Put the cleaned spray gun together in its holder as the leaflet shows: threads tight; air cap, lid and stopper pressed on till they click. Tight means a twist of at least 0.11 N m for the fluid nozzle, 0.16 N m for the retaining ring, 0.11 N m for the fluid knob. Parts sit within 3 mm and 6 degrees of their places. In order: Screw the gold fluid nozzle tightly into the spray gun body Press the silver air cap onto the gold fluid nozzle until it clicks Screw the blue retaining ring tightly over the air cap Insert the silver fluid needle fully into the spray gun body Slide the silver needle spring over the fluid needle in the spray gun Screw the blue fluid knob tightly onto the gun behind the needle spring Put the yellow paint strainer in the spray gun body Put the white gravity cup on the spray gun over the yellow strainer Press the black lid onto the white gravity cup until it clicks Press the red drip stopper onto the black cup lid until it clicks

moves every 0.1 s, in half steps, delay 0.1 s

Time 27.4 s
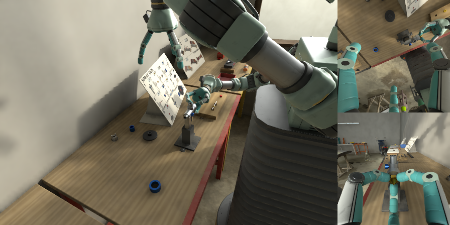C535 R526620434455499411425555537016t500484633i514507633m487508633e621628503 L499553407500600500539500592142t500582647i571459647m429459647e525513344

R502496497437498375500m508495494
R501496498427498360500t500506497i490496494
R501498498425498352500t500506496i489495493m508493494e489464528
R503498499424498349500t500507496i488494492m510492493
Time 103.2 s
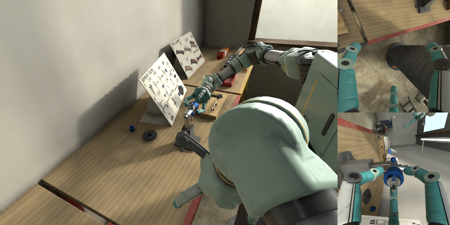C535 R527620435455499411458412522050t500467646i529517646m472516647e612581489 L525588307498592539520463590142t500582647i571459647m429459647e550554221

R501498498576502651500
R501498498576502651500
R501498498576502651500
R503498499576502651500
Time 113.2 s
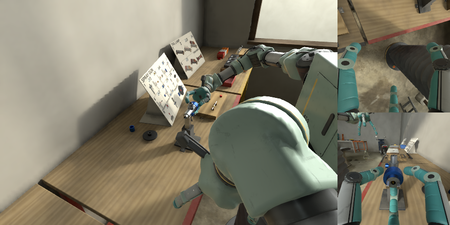C535 R527620435455499411418540541049t500467646i528516646m472516647e614584489 L525588307498592539520463590142t500582647i571459647m429459647e550554221

R501498498545500587500
R503496499527500554500
hold
hold
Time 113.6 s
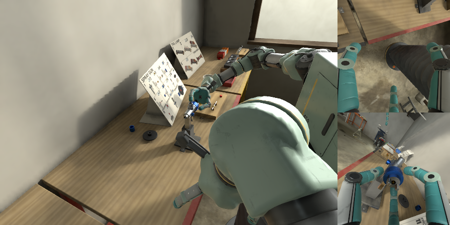C535 R527620435455499411412485544050t500467647i528516646m472517647e615586489 L525588307498592539520463590142t500582647i571459647m429459647e550554221

hold
hold
R502498497t500504500i497498500m504498500
R500498496t500505500i496498500m504497500
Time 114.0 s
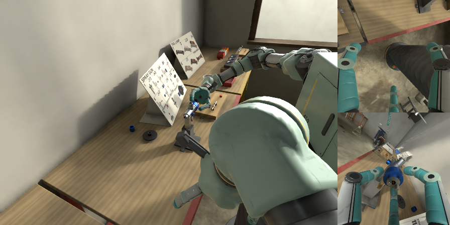C535 R527620435455499411412481544050t500467647i528516647m472516647e615586489 L525588307498592539520463590142t500582647i571459647m429459647e550554221

Rt500505500i496498500m504497500
R500498496501500498500t500504500i496498500m504498500
R500498496497500494500t500508497i490494496m510494496
R500496496493500487500t500516493i481489490m520488489
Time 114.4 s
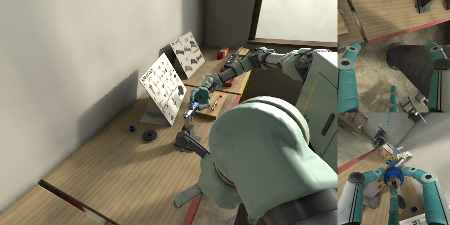C535 R527620435455499411412481544040t500472647i524514647m476514647e615587489 L525588307498592539520463590142t500582647i571459647m429459647e550554221

R501496498493500487500t500514494i483490492m518489491
R501496498493500484500t500510496i487493494m513491494
R503496499484500471500t500512495i485492493m514490493
R503496499476500452500t500513495i482492492m516489492
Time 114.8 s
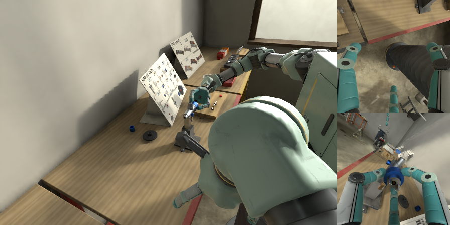C535 R527620435455499411411489544037t500473646i524512646m478514646e615586489 L525588307498592539520463591142t500582647i571459647m429459647e550554221

R503496499471500445500t500515494i480492491m518487491
R503496499474500449500i479493491m517485491
R503498499482500462500i478496491m515482490
Ri477498492m513480491
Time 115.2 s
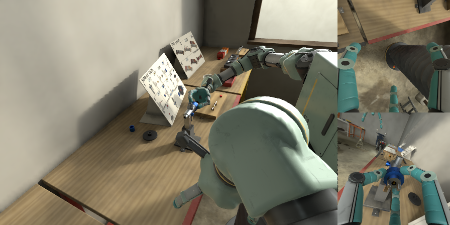C535 R527620435455499411412517544036t500474645i525508645m481518645e615586489 L525588307498592539520463590142t500582647i571459647m429459647e550554221

Rt500513495i477501492m511478491
hold
R504498497497500496500i477503492m509476491
Rt500512495i476504492m509475491
Rt500509497i483500495m509483494
R503498499t500503499i494500499m503494499
R504498500t500499500i501500500m499500500
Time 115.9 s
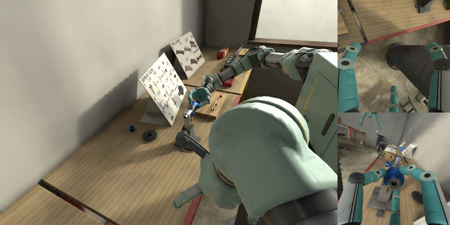C535 R527620435455499411413523544037t500474646i525507645m481519646e615585489 L525588307498592539520463590142t500582647i571459647m429459647e550554221

R503498502t500498500i501502500m498501500
R504498505t500497500i502503500m497501500
R510498515t500496500i503503500m496501500
R517498528t500495500i503506500m493499500
